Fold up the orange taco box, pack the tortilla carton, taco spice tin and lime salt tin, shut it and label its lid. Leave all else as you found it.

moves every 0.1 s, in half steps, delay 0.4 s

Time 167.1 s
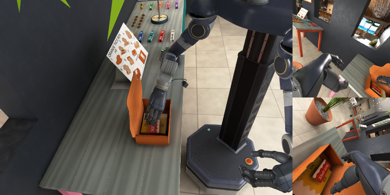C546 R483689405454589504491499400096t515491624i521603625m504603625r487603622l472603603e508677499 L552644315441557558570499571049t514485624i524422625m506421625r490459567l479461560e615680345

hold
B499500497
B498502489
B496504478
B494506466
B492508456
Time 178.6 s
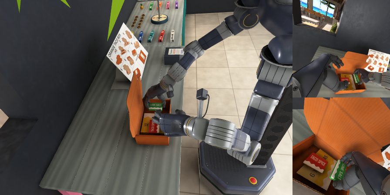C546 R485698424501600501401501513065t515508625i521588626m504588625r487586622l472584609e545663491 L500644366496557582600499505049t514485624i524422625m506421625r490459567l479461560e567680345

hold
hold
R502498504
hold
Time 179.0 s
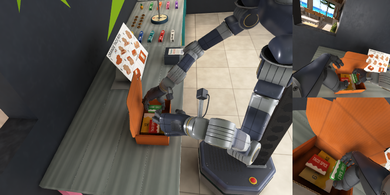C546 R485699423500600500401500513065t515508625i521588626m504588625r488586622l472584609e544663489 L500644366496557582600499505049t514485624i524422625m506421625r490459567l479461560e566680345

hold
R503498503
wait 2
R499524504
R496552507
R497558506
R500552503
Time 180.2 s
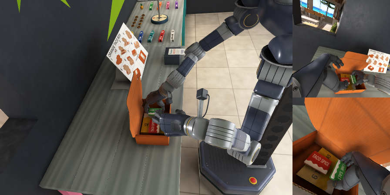C546 R484708424500600500401500513065t515508625i521588626m504588625r488586622l472584609e547667490 L500644366496557582600499505049t514485624i524422625m506421625r490459567l479461560e566680345

Rt500498500i500502500m500503500r500503500l500503500
Rt500497500i500504500m500504500r500504500l500504500
Rt500496500i500504500m500505500r500505500l501502500
Rt500493500i500506500m500506500r500508500l500509497
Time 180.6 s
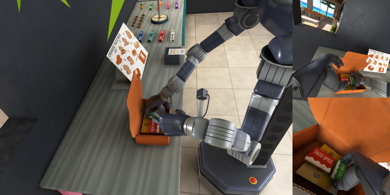C546 R484715424500600500401500513066t516507624i521588626m504588625r488586622l472584609e549669490 L500644366496557582600499505049t514485624i524422625m506421625r490459567l479461560e566680345

hold
hold
Rl500503499
hold
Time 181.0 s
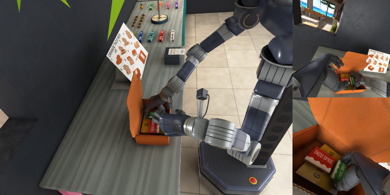C546 R484715424500600500401500513075t516502625i521593626m504593625r488591622l473588609e549669490 L500644366496557582600499505049t514485624i524422625m506421625r490459567l479461560e566680345

hold
R501466501e487486505
R501434501e479476505
R504424501e480474501
R504430501e483476498
R501456501
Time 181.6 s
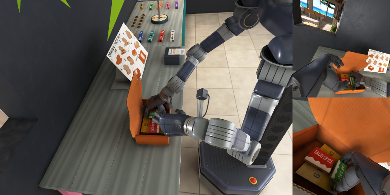C546 R484715424500600500401500513084t515498624i521596626m504596625r488597622l472597606e549669490 L500644366496557582600499505049t514485624i524422625m506421625r490459567l479461560e566680345

hold
hold
hold
R501498501
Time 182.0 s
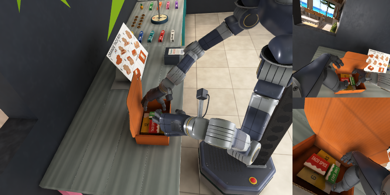C546 R484700424500600500401500513084t515498624i521596626m504596625r488597622l472597606e545664490 L500644366496557582600499505049t514485624i524422625m506421625r490459567l479461560e566680345

R503490503e500490500 L503488503e499490499
R503474503e500474500 L503472503e499474499
R501458501e499460499 L503458503e499462499
R501448501e496456499 L504450501e494454497
R504450501e497456500 L503450500e493454496
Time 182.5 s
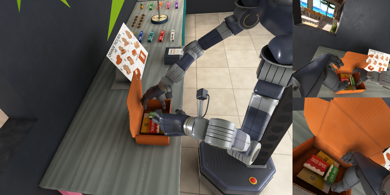C546 R484698424500600500401500513084t515498624i521596626m504596625r488597622l472597606e544663490 L500644366496557582600499505049t514485624i524422625m506421625r490459567l479461560e567680345

R501456501e499458499 L501456501e497458497
R500460503e500460500 L503460503e500460500
R501460501e500460500 L503460503e500460500
R504468501e503464500 L503466503e502464504
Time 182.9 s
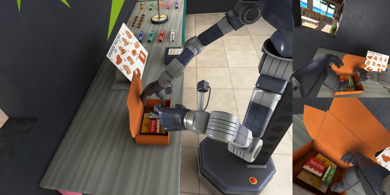C546 R484690424500600500401500513084t515498624i521596626m504596625r488597622l472597606e544655490 L500636366496557582600500505049t514485624i524422625m506421625r490459567l479461560e566672345

R504482501e503474500 L503482503e506476508
hold
hold
hold
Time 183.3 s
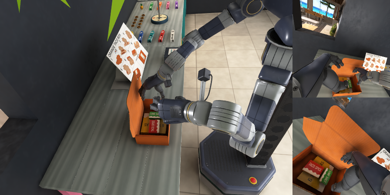C546 R484680424500600500401500513084t515498624i521596626m504596625r488597622l472597606e544646490 L500626366496557582600499505049t514485624i524422625m506421625r490459567l479461560e566663344

L501496501
hold
B498505500
B493516499
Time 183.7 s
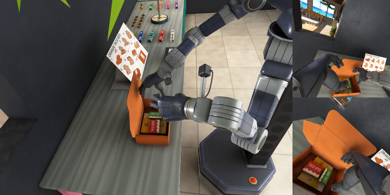C546 R484678424500600500401500513084t515498624i521596626m504596625r488597622l472597606e544643490 L500625366496557582600499505049t514485624i524422625m506421625r490459567l479461560e567660346

B487529498
B483540498
B480547498
B479549497
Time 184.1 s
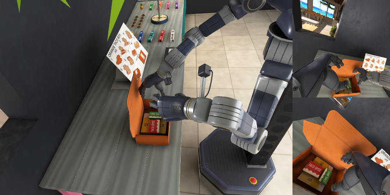C546 R484678423500600500401500513084t515498624i521596626m504596625r488597622l472597606e544643489 L500624366496557582600499505049t514485624i524422625m506421625r490459567l479461560e567660345

B481545497
B485537498
B490525499
B495511499
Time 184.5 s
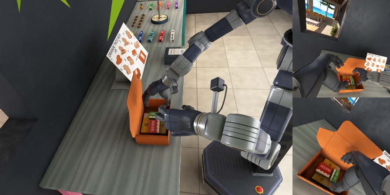C546 R489678407500600500401500514084t515498624i521596626m504596625r488597622l472597606e550643473 L505624349497557582600500504049t514485624i524422625m506421625r490459567l479461560e571660328

hold
hold
hold
hold
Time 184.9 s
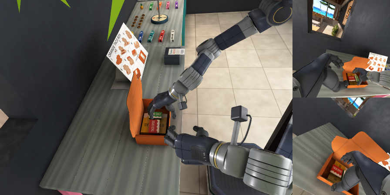C546 R494678389500600500401500515084t515498624i521596626m504596625r488597622l472597606e555643456 L509624331497556583600500504049t514485624i524422625m506421625r490459567l479461560e575660311

hold
hold
hold
hold
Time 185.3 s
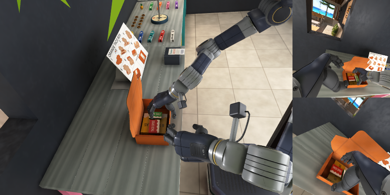C546 R494678391500600500401500515084t515498624i521596626m504596625r488597622l472597606e555643456 L509624333498557582600499503049t514485624i524422625m506421625r490459567l479461560e575660311

hold
hold
Rt500499500i501501500
Rt500497500i501504500m501503500r500488499l500495502
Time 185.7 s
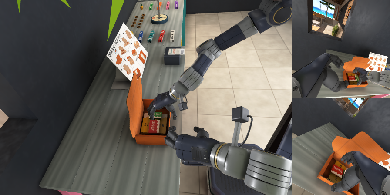C546 R494678389500600500401500515084t515498624i521596626m504596625r488597622l472597606e555643455 L509624331497557582600499503049t514485624i524422625m506421625r490459567l479461560e576660310

Rt500493499i502506499m501506500r500463488l503473504
Rt500492499i502506500m502508500r502446460l507447487
Rt500494499i502505499m502507500r503460452l507448459
Ri501504499r502483464l502472454
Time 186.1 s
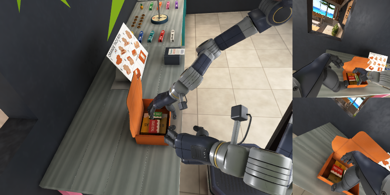C546 R494678390500600500401500515084t515497624i521596626m504596625r488597622l472597606e555643455 L509624332498557582600499503049t514485624i524422625m506421625r490459567l479461560e576660310

Rl501496471
Ri500501500
Rr500501495l501501496
Rr500500498l501500498 L501498501501500499500
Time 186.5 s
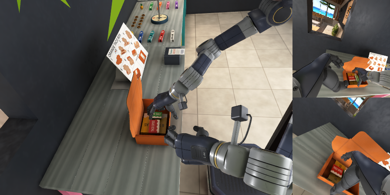C546 R494678390500600500401500515096t515489623i523603625m506603625r489547595l478553602e555643455 L509624332498557582600499503049t514485624i524422625m506421625r490459567l479461560e576660310

Rr500500498l500500498 L497500503505498494500
Rr500500498 L492504506511496485500
Rr500500498 L483506509517494475500
Rr500501499l500501499 L476508511523494467500
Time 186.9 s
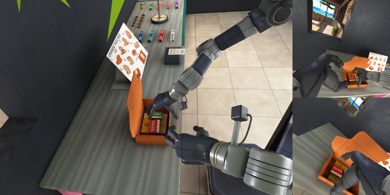C546 R494678390500600500401500515096t515488623i524606624m507606625r490539570l479538562e555643455 L509624332498557582600499503049t514485624i524422625m506421625r490459567l479461560e576660310

L471512514527492459500
L465516514529488451500
L460520517532484442500e480486495
L457524520533482435500e479484494
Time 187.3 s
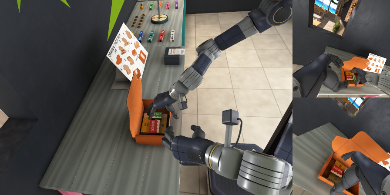C546 R494678390500600500401500515096t515488623i524606624m507606625r490540567l479538560e555643455 L507625333501549587599488506049t514485624i524422625m506421625r490459567l479461560e574659310

L456530521531480431500e473484500
L453536524528478425500e470482503
L453542524525476420500e469480504
L457546526522474420500e469480504
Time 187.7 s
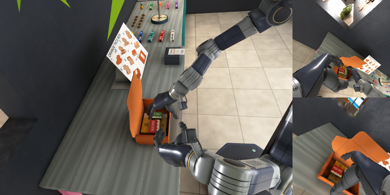C546 R494678390500600500401500515096t515488623i524606624m507606625r490540566l479539559e555643455 L498628336508526596587450507049t514485624i524422625m506421625r490459567l479461560e570657310

L461548527517474420500e470482505
L466550525513474422500e469480507
L473552524510474425500e471482508
L480550522506476429500e473482508
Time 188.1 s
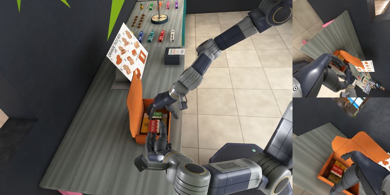C546 R494678390500600500401500515096t515488623i524606624m507606625r490540566l479539559e555643455 L487635341498500600544410501049t514485624i524422625m506421625r490459567l479461560e563653310

L484544520502478436500e476482508
L489540517499480445500e479484508
L493534513498482455500e482486508
L498526511499486463500e486488506
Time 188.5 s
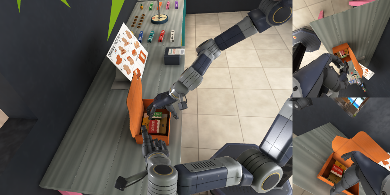C546 R494678390500600500401500515096t515488623i524606624m507606625r490540566l479539559e555643455 L478647346477496597486401492049t514485624i524422625m506421625r490459567l479461560e557649312

L500518508498490473500
L503510506498494485500
L503504503498496493500
hold
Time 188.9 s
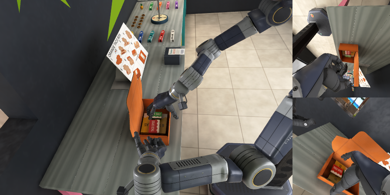C546 R494678390500600500401500515096t515488623i524606624m507606625r490540566l479539559e555643455 L474657349463508592447417486049t514485624i524422625m506421625r490459567l479461560e553646313

hold
hold
hold
L503496503
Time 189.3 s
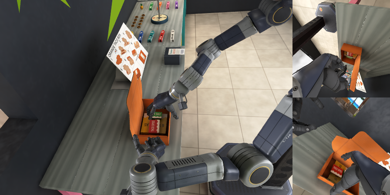C546 R494678390500600500401500515096t515488623i524606624m507606625r490540566l479539559e555643455 L474660350459515590436425483049t514485624i524422625m506421625r490459567l479461560e552645314

L502496504
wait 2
R498488520490518490500t500501501i500498501m500499500 L499498507
R496478540477534481500t500505501m500498500r500500499 L498498511
R495476547472540477500t500517504i500492503m500491501r500500497l500500498 L495498514
R495478547474540476500t500506501i500495501m500495500r500500499l500499500 L495498514
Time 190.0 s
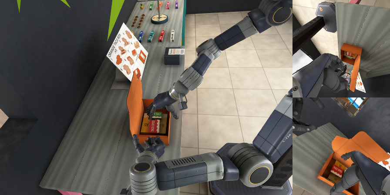C546 R494678390500600500401500515096t515488623i524606624m507606625r490540566l479539559e555643455 L473660350459515590436425483049t514485624i524422625m506421625r490459567l479461560e552645314

R495478547475540477500i500497500m500496500r500500501l500500501 L496498513
R496478545474540478500t500501500r500500501l501500500 L495498512
R497478544474540478500t500499499i500505498m500498499r500500501l500500501 L495498512
R496478545474540476500t500502499i500500498m500496499e498492514 L496498513
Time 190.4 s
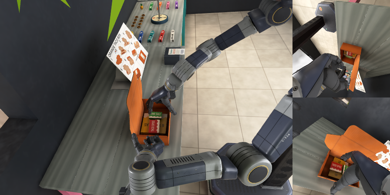C546 R493675396511598485407515534094t515494625i524603625m507603626r490540565l479539559e556643457 L472660352459515590436425483049t514485624i524422625m506421625r490459567l479461560e551645315

R496480545474540476500i500498498m500496500e496492516 L495498514
R495482547474540478500t500505500i500503499m500496500r500500499l501500499 L493498513
R493486548474538478500t500519501i500496501m500489500r500500497l501500497 L495496512
R493490551475538477500t500503500i500497499m500496500r499500500l501500500 L496496513
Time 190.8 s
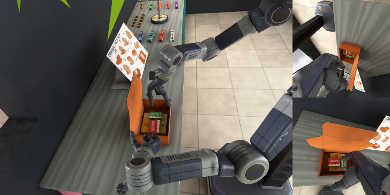C546 R492670405519590461426539555084t515498625i523596627m507598625r490540566l479539559e556643459 L470660354459515590436425483049t514485624i524422625m506421625r490459567l479461560e549644316

R492494553475540477500i500494499r500500501l500500501 L496498513
R491496554474540478500t500503499i500502499m500497500r500500501l500500501 L495500512500502500500
R491498554474540478500t500515499i500499501m500492499r500500497l500500498 L495498512
R491500554474540478500t499500500i500499500m500499500r500500501l500501500 L495498512
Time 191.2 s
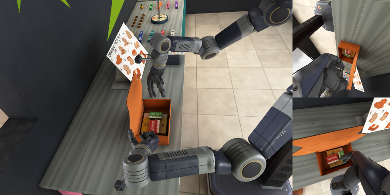C546 R490665414518576437454563563074t515505625i523597626m506591625r490540565l479539559e556643463 L468660357459515590436425484049t514485624i524422625m506421625r490459567l479461560e548643317

R489500553472540477500i500494499m500502500r500500501l500500501 L496498513
R491500554474540476500t500493500i501494499m500501501 L496498513
R492498553475538477500 L495498512
R491498551474538478500t500502500i500497500m500497500 L495498512
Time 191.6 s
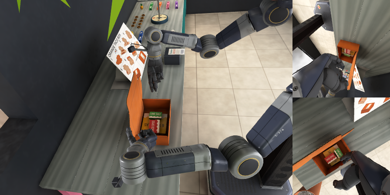C546 R487664425508559419486581558062t515512624i523593626m506585625r490540565l479539559e558643466 L467660359460515590436425484049t514485624i524422625m506421625r490459567l479461560e546642319

R489498550474540478500t500507500i500496500m500497499l500500499 L495498512
R491496551475540477500t500503500m500497500l501500500 L495498512
R488496551475540477500t501508500i500495500m500496500r500500499l501500499 L495498512
R488496551474540478500t500501500i500498500m500498500r500500501l501500500e501488523 L495498512
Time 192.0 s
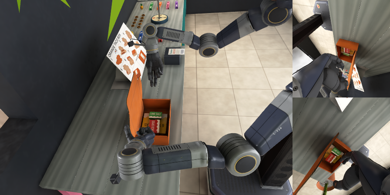C546 R484663436490541409518590539063t515508624i524586625m506586625r490540566l478539560e558643469 L465660362460515590436425484049t514485624i524422625m506421625r490459567l479461560e545640320

R486494550474540478500t500506500i500497500m500497500r500500499 L495498512
R486494550475540480500t500499500i500500501m500500501r500500501l500500501 L498498511
R489494544478536480500t500504500i500498500m500498500r500500499l500501500 L496498510
R490494537481530482500t500498500i500499500m500499500r500500501l500500501 L496498507
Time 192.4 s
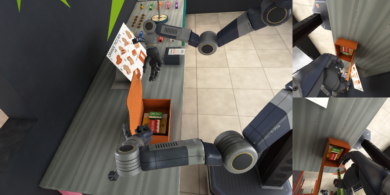C546 R480662448468526409542590511054t515513624i524581625m506582625r490540566l479539559e559642472 L463660364460515590436425484049t514485624i524422625m506421625r490459567l479461560e543639321

R494496527487522488500 L499498504
R498498514493512493500 L502498504
R500498506496506499500
Rl500500499
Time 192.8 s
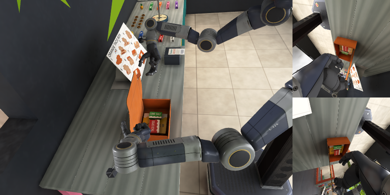C546 R475661459445517418555581480049t515516625i524580626m506580626r490540566l479539560e559640476 L461660367460515590436425484049t514485624i524422625m506421625r490459567l479461560e542638323

R504498498500500500500
hold
hold
hold
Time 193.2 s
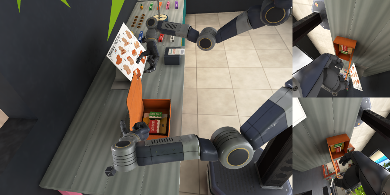C546 R473660463437515424557575467049t515515624i524579625m506579625r490540567l479539560e559640477 L461660368460515590436425484049t514485624i524422625m506421625r490459567l479461560e541637323

R503498497
R504498496 L504500498
hold
hold
hold
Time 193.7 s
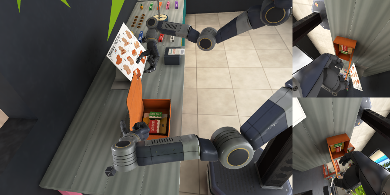C546 R473660463437515424557575467049t515515624i524579625m506579625r490540567l479539559e559640477 L461660368460515590436425484049t514485624i524422625m506421625r490459567l479461560e541637323

R493498472 L503498532
R485498443 L502498565
R483498433 L501498575
R483498433501498501500 L501498572499502501500
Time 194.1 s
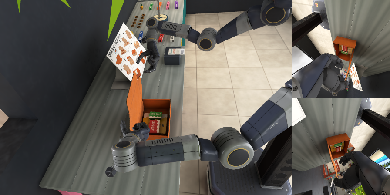C546 R473660463437515424557575467049t515515624i524579625m506579625r490540567l479539559e560640477 L461660367460515590436425484049t514485624i524422625m506421625r490459567l479461560e541637323

R486500433503494503500 L504498572497508503500
R488500440507490507500 L507498566495512509500
R493498463518488516500 L506498541490510523500e499500507
R501498487525490529500 L505498513484510535500e511512488
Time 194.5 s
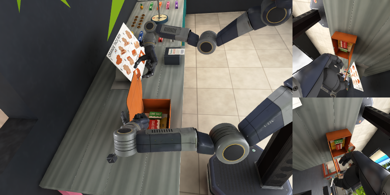C546 R470660451437515424557575468049t515515624i524579625m506579625r490540567l479539559e558642472 L460660381460515591436425484049t514485624i524422625m506421625r490459567l479461560e541639328

R506498497530490533500 L506500500480510539500
R506498500531490531500 L507498501477510539500
R506498497535488527500 L507500504474512536500
R505502494538486524500t500499500i500501500m500501500 L507500507472514534500t500501500i500498500m500499500
